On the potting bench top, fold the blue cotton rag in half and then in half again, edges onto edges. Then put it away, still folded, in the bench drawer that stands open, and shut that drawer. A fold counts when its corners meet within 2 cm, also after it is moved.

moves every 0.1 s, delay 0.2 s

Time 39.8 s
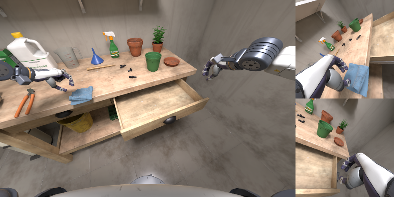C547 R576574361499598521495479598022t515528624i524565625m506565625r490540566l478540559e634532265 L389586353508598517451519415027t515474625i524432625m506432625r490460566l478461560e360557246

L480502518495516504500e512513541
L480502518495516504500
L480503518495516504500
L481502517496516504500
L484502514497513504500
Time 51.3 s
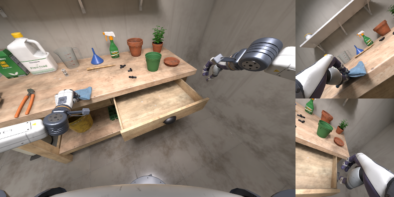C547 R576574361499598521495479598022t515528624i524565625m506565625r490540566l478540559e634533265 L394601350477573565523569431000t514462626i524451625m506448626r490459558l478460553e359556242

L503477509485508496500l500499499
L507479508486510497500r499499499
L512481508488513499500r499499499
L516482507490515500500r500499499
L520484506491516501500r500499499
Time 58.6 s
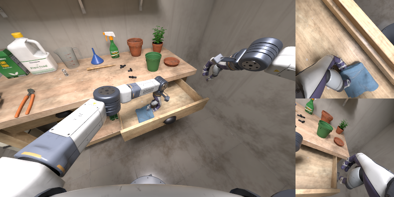C547 R576574361499598521495479598022t515528624i524565625m506565625r490540566l478540559e634533265 L502644358433568472437427473026t515474624i524432625m506434625r490460566l478461560e459574316

Lm500495502
L502501501m500495501
L508501504500500499500m500494501
L515498506501500496500
L521490505503499493500
L520481503505498490500m500496501
L512472498506496487500m500502500
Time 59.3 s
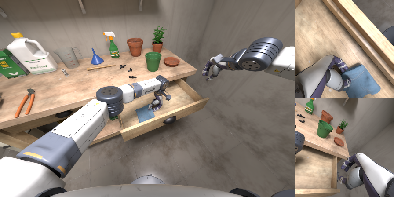C547 R576574361499598521495479598022t515528624i524565625m506565625r490540566l478540559e634533265 L508643360436572473434431471029t515474624i524432625m506429626r490460566l478461560e462573316

L504466494507495486500m500504499
L501464491507495485500e452484508
L501464491507495485500e455487504
L501465490506495486500e460489501
L502468491505496487500
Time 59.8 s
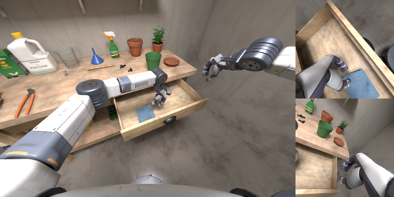C547 R576574361499598521495479598022t515528624i524565625m506565625r490540566l478540559e634533265 L512627358458588480422453458027t515474624i524432625m506432625r490460566l478461560e442566319

L501475493504497490500
L500484496503497493500
L500493498
hold
hold
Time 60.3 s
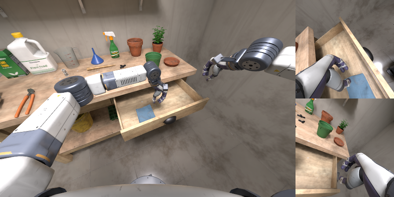C547 R576574361499598521495479598022t515528624i524565625m506565625r490540566l478540559e634533265 L513616355474595484418469451027t515474624i524432625m506432625r490460566l478461560e431564318

hold
hold
L494501500502500497500
L486502499504499494500
L473502498507497490500
L464503497510496487500
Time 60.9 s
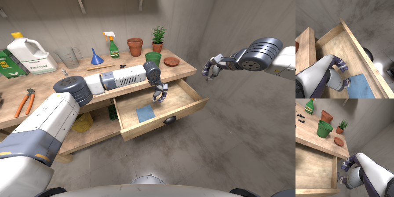C547 R576574361499598521495479598022t515528624i524565625m506565625r490540566l478540559e634533265 L512616355476596486418472450027t515474624i524432625m506432625r490460566l478461560e425565317

L459503496512495485500
L459504495512495484500e438513467
L460504495511496484500
L460505496511496484500
L460505496511496484500
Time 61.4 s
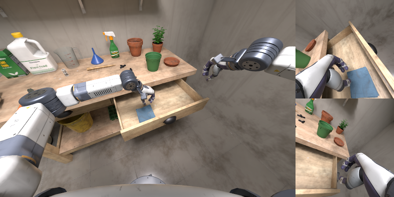C547 R576574361499598521495479598022t515528624i524565625m506565625r490540566l478540559e634533265 L494618353500600504419503441027t515474624i524432625m506432625r490460566l478461560e396572302

L460505496512496484500
L460505496512495484500
L460505496512495484500
L461505496511496485500
L463505496511496485500
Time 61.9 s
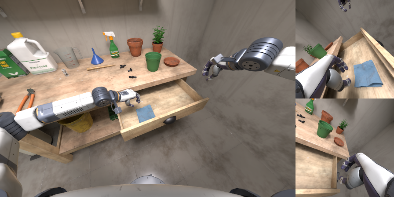C547 R576574361499598521495479598022t515528624i524565625m506565625r490540566l478540559e634533265 L474620352527593526430538440027t515474624i524432625m506432625r490460566l478461560e374578277

L470505497509497488500
L480503498506498492500
L490501499
hold
hold
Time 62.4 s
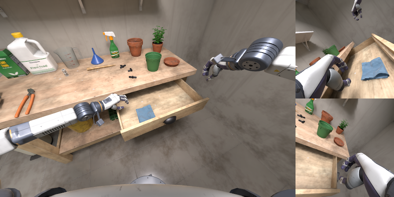C547 R576574361499598521495479598022t515528624i524565625m506565625r490540566l478540559e634533265 L460621350543580542443560444027t515474624i524432625m506432625r490460566l478461560e368579262

L501500501
L502500500t500494500i500506500m500506500
L508499496499499500500t500496499i500502499m500502499
L517498491499498501500t501483495i499509498m500508497r500500498l501500498
L531497484497498502500t500497500i500504500m500505500r499500500l501500500
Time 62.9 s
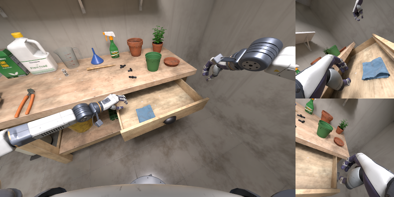C547 R576574361499598521495479598022t515528624i524565625m506565625r490540566l478540559e634533265 L461621350542580542443560444020t515470624i524436625m506435625r490460566l478461560e368580261

L541496479496497504500i500502501m500502501r500500501
L546495477496496504500t499504503i500502501m500502502r500500501
L548494476496495504500t500499501i500503500m500503500e533542512
L548494475496495504500t501489497i499506498m500506498r500500499l500500499
L548494475496496504500t503474489i498513495m499512494r500500497l500500497
